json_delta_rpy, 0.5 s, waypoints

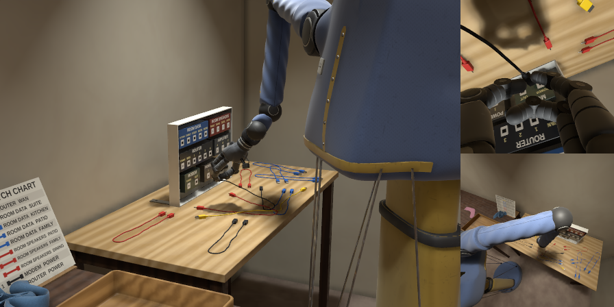R 324 -793 948, 55 -35 -76, 78 54 32, 0, tips 0 -29 165, 15 -2 169, -15 -25 119. Base. Camera 657 1393 1573, -17 -96 -23, -98 18 0

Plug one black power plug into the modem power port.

{"arm": {"position": {"x": 70.5, "y": -49.5, "z": -35.2}, "rotation": {"roll": -0.4, "pitch": 0.1, "yaw": -0.4}, "thumb": {"thumb_x": 0.0, "thumb_y": 16.5, "thumb_z": -6.7}, "index": {"index_x": 0.0, "index_y": -23.0, "index_z": -16.7}, "middle": {"middle_x": 0.0, "middle_y": 0.0, "middle_z": -0.2}}, "base": {"forward": 0.0, "left": 0.1, "turn_left": 0.0}}
